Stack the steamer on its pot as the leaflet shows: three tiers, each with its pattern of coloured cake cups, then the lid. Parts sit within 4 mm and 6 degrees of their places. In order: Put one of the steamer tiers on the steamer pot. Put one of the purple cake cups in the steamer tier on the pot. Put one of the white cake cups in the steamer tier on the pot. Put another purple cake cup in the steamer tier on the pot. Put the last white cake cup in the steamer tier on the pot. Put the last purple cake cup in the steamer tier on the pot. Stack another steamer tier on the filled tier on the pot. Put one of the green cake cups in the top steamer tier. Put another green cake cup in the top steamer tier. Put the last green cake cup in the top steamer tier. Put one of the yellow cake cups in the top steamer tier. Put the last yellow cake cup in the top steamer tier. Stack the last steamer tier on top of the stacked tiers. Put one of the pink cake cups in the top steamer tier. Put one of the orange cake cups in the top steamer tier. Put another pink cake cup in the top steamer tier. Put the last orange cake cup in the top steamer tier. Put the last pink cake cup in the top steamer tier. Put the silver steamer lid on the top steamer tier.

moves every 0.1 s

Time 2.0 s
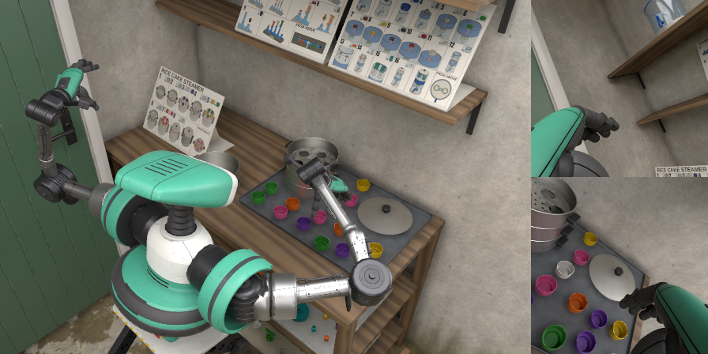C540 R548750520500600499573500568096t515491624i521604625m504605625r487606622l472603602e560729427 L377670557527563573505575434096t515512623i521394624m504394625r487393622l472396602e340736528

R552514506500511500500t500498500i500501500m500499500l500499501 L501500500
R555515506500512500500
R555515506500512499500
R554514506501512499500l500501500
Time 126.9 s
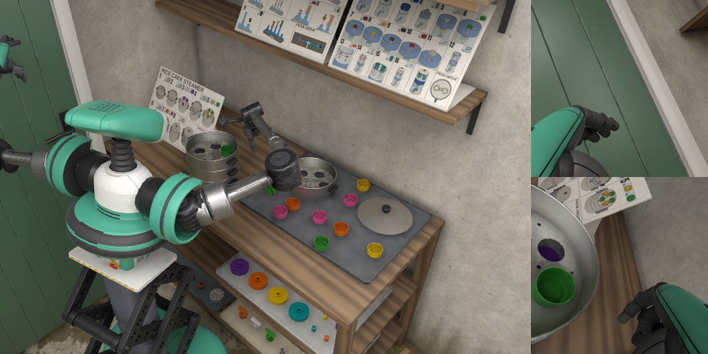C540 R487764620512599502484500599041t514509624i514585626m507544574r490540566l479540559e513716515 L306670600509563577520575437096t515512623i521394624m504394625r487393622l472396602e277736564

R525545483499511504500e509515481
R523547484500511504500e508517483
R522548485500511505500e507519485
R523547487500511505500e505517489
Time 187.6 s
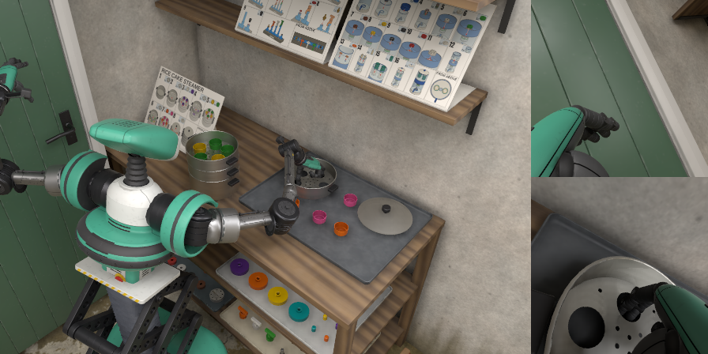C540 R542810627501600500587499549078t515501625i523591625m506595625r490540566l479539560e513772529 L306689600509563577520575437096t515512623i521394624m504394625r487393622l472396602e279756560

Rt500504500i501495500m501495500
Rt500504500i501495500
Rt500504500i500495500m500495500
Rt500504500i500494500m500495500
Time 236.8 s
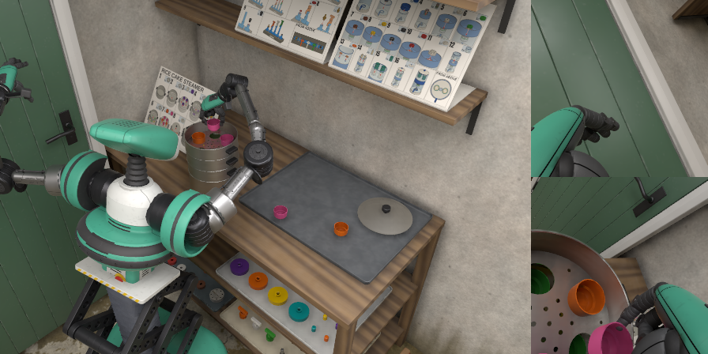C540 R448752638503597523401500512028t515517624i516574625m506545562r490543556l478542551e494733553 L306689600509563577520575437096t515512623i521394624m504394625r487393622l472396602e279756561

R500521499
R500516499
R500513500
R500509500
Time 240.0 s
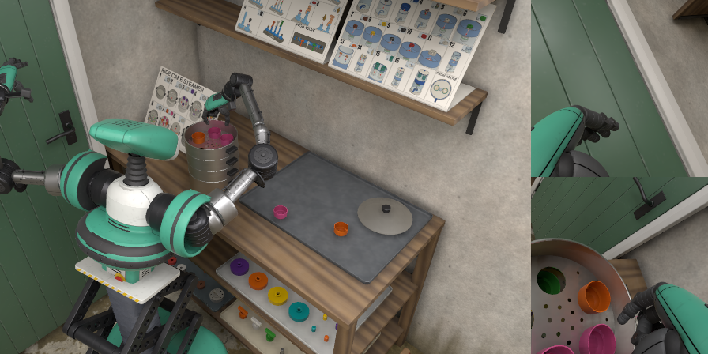C540 R454746632503597523401500512039t515510624i515584625m506544574r490539565l478539559e498733550 L306689600509563577520575437096t515512623i521394624m504394625r487393622l472396602e279756561

R537482466e525495471
R539486464e525500470
R540491464e524503469
R541495465e522505468
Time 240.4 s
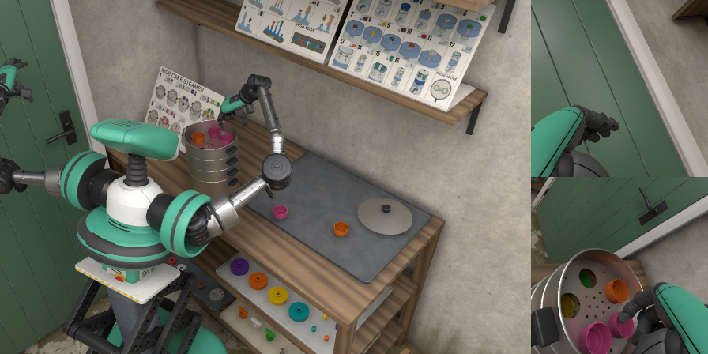C540 R470741617503597523401500512041t515508624i515585625m506544574r490540566l479539559e508732536 L306689600509563577520575437096t515512623i521394624m504394625r487393622l472396602e279756561

R542500466498501500500e520507467
R543505467497504500500e518508468
R543511469495507501500e516510468
R542515471493510501500e513510468
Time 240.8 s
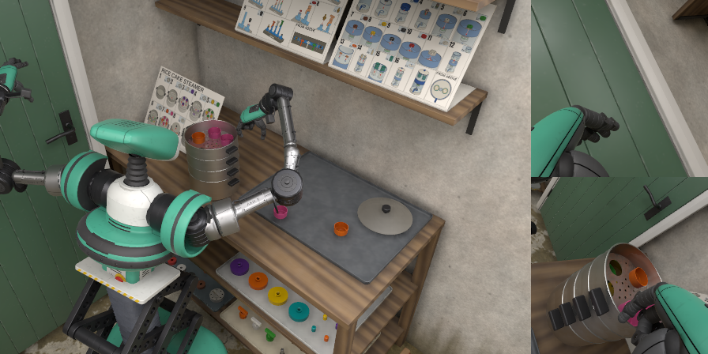C540 R488744603503598519402500519041t515508624i515585625m506544574r490540566l479539559e516736522 L306689600509563577520575437096t515512623i521394624m504394625r487393622l472396602e279756561

R541520473493512501500
R540523474493513502500
R540527475493514502500
R539528477493513502500
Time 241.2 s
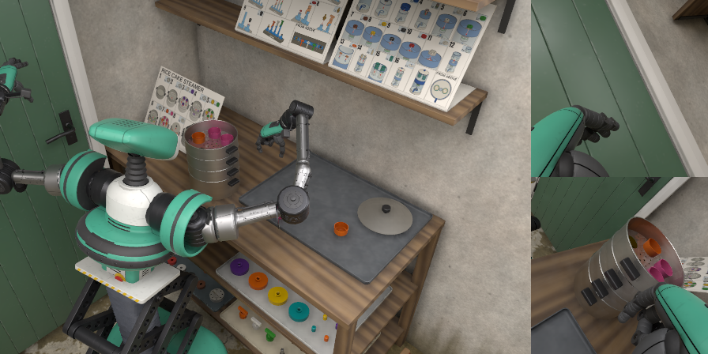C540 R505754592503600509407500538041t515508624i515585625m506544574r490540566l479539559e520742509 L306689600509563577520575437096t515512623i521394624m504394625r487393622l472396602e279756561

R539530478493513503500
R538531478493513503500
R537531477495510502500e502508476
R537531476497505501500
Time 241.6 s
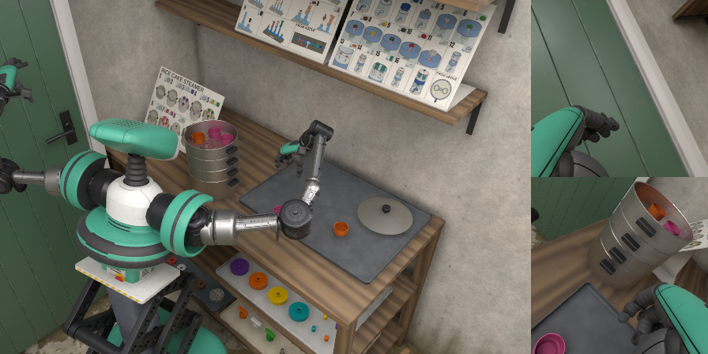C540 R521767582500600500415500552041t515508624i515585625m506544574r490540566l479539559e522747499 L306689600509563577520575437096t515512623i521394624m504394625r487393622l472396602e279756561

R537530476
R537530475
R536529474
R537528473
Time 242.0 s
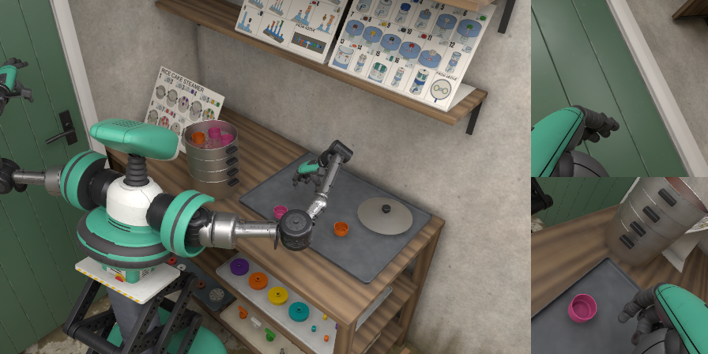C540 R537780572499600500415499552041t515508624i515585625m506544574r490540566l479539559e521750492 L306689600509563577520575437096t515512623i521394624m504394625r487393622l472396602e279756561

R537527472
R537526472
R538524471
R538523470
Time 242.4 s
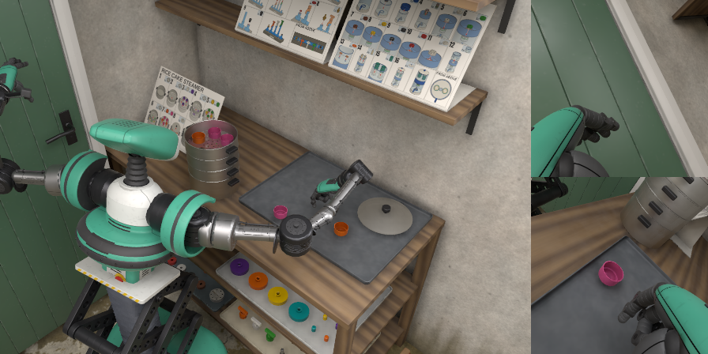C540 R553791560500600500415499553041t515508624i515585625m506544574r490540566l479539559e521753489 L306689600509563577520575437096t515512623i521394624m504394625r487393622l472396602e279756561

R535520471e501500504
R531517474500500500500
R522510482
R510505492
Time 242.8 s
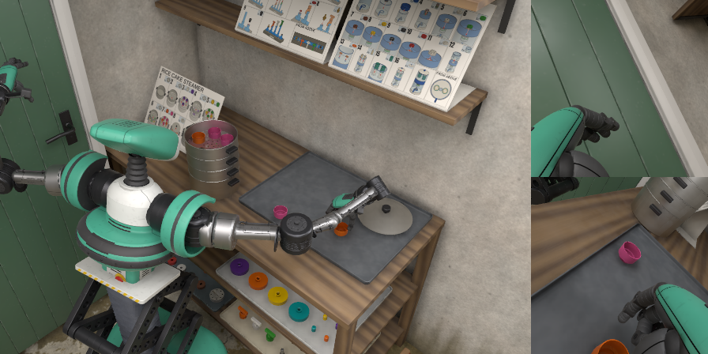C540 R565797550499600501415499553041t515508624i515585625m506544574r490540566l479539559e521754492 L306689600509563577520575437096t515512623i521394624m504394625r487393622l472396602e279756561

hold
hold
hold
R501500501
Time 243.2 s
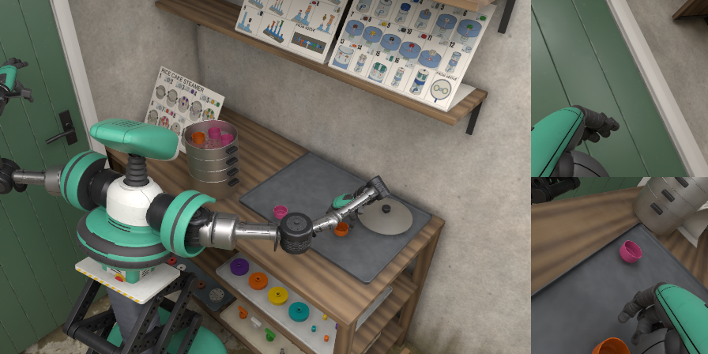C540 R565797550500600500415500553041t515508624i515585625m506544574r490540566l479539559e522754492 L306689600509563577520575437096t515512623i521394624m504394625r487393622l472396602e279756561

R505501508
R508502515
R507505512
R503508505499500499500
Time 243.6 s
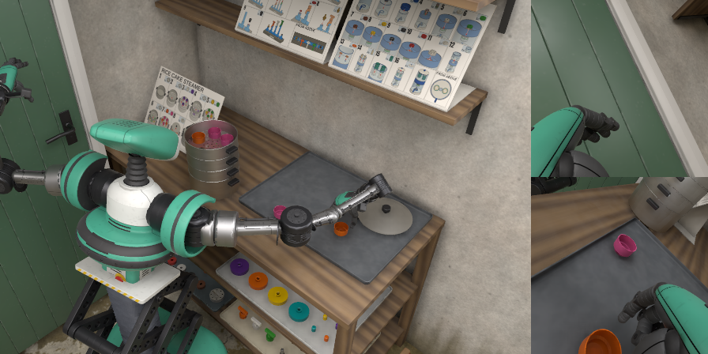C540 R567799555500600500415499553041t515508624i515585625m506544574r490540566l479539559e522754499 L306689600509563577520575437096t515512623i521394624m504394625r487393622l472396602e279756561

R500512500
R500515499
R500514499
R500511500
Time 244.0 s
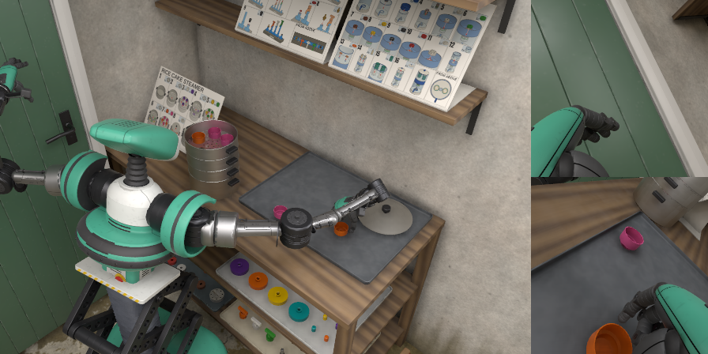C540 R567805555500600499415501553041t515508624i515585625m506544574r490540566l479539559e522756499 L306689600509563577520575437096t515512623i521394624m504394625r487393622l472396602e279756561

R500506500
hold
hold
R500500499t500503500i500497500
Rt500505500i500495500
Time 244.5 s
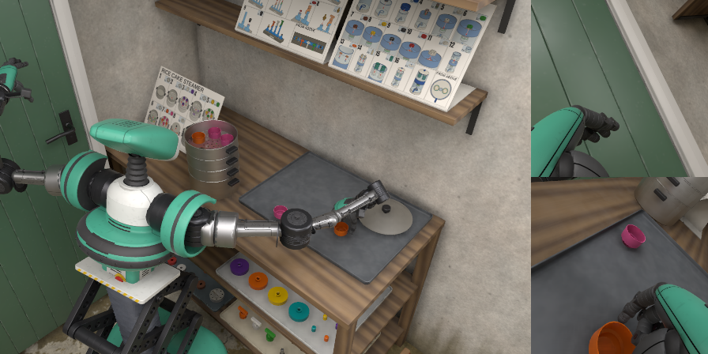C540 R567806555500600500415501553039t515510624i516583625m506544574r490540566l479539559e522757499 L306689600509563577520575437096t515512623i521394624m504394625r487393622l472396602e279756561

hold
Rt500504500i500495500
Rt500503500i500495500
Rt500503500i500495500
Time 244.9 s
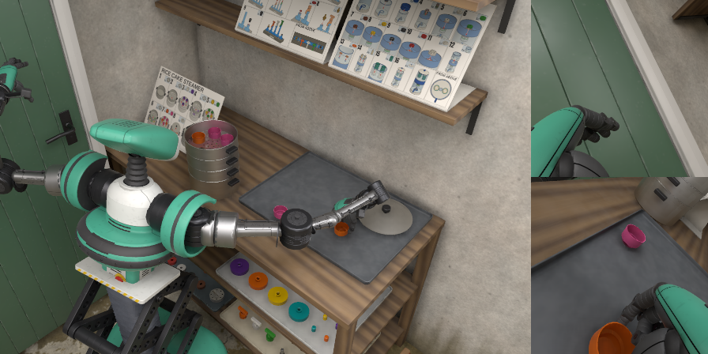C540 R567806555500600500415501553032t515514624i516578625m506544574r490540566l479539559e522757499 L306689600509563577520575437096t515512623i521394624m504394625r487393622l472396602e279756561

Rt500504500i499495500
Rt500501500i500499500
Rt500506499i500494499m500500499r500500499l500500499
Rt501511498i502489498m500500497r500500497l501500497
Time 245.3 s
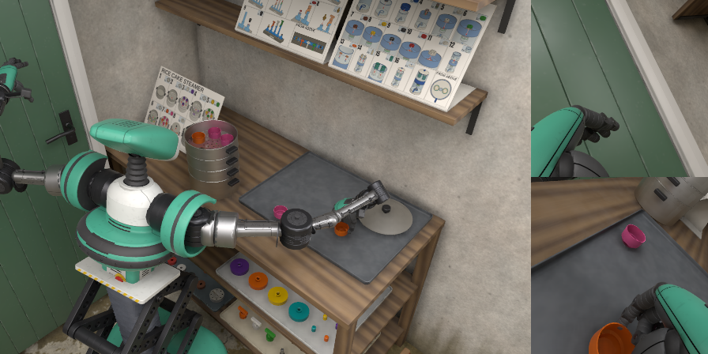C540 R567806555500600500415501553029t515516624i515575625m506544573r490540565l478539559e522757499 L306689600509563577520575437096t515512623i521394624m504394625r487393622l472396602e279756561

Rt501514498i502486498
Rm500500497r500500497l501501497
Rt501515498i501485497m500500497r500500497
Rm500500497l500500498
